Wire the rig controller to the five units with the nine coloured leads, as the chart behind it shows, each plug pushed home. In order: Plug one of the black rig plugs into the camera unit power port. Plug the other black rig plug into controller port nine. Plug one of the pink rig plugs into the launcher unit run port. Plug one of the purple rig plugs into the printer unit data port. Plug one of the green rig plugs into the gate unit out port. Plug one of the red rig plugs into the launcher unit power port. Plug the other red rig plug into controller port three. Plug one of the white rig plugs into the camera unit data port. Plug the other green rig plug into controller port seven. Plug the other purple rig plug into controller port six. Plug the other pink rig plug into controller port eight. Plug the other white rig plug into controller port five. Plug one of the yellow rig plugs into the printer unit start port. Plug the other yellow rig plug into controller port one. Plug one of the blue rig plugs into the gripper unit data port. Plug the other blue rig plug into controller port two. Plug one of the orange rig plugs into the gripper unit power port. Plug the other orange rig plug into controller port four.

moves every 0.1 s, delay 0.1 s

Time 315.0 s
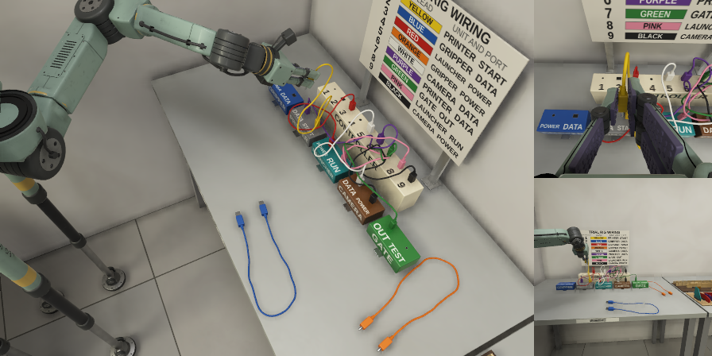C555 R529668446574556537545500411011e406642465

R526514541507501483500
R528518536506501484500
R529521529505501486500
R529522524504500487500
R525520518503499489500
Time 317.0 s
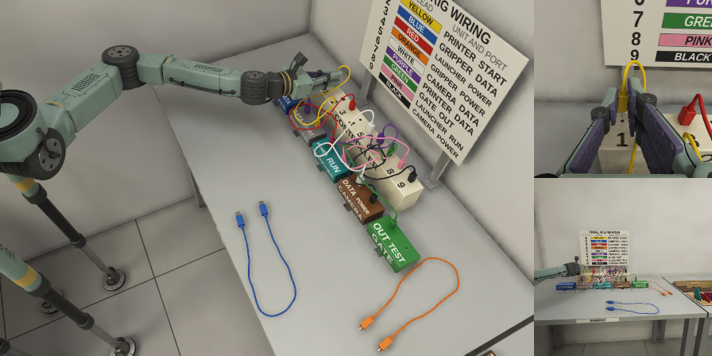C555 R549692470588521542543497410011e407680465

hold
hold
hold
R499502501
R499504502
R499507502
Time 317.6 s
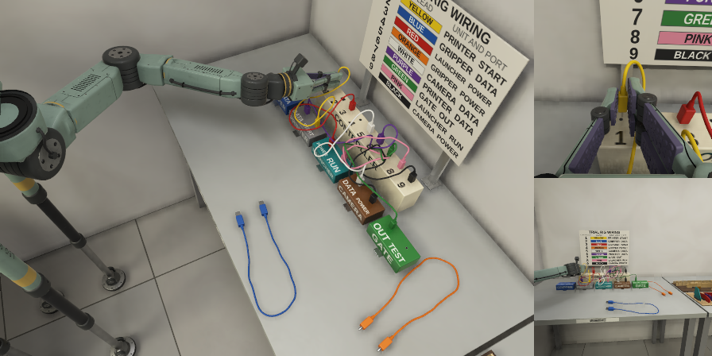C555 R549693470588521542543497410011e407680465

R500508501
R500509500
R499510500
R500512500
R500514500
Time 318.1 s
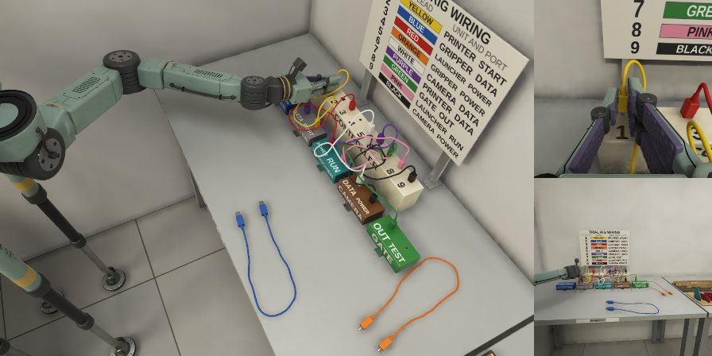C555 R549696470589520542543497410011e406683464

R500515500
R500517501
R500516501
R500512501
R500506500
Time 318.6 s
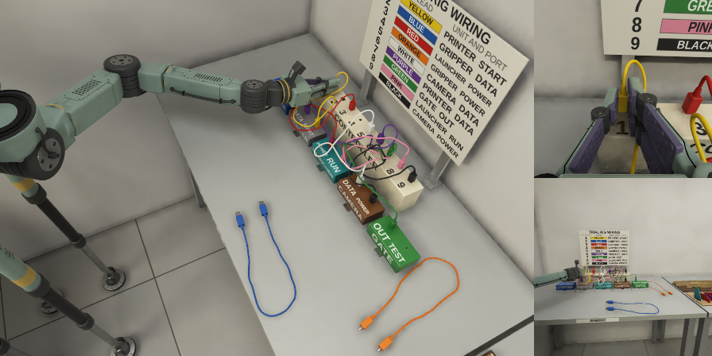C555 R549698470589518542543497410011e406686464

R500500500
R500499500499500502500
hold
hold
R499500500500500501513
hold
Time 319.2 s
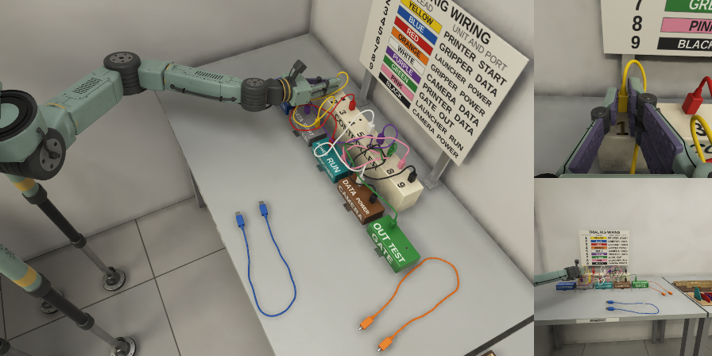C555 R549698470589521542543497410011e406684464

R499500500500500500500
R499500500
R493499497
R486495493499500502500
R482486492495500512500
